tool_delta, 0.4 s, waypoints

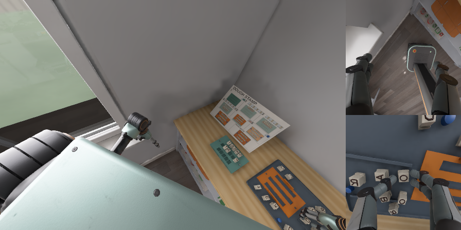R 705 805 -98, -1 100 0, -63 -1 78, 29, tips 0 -23 145, 12 22 146, -12 23 146. L -163 690 289, 0 100 0, 92 0 -39, 126, tips 0 75 145, 12 -74 147, -12 -74 147. Base. Camera 844, 0 81 58, 100 0 0

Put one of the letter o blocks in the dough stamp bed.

R500500506501500500501t500501500i500500500m500500500 L500500500500500500500 B500500500
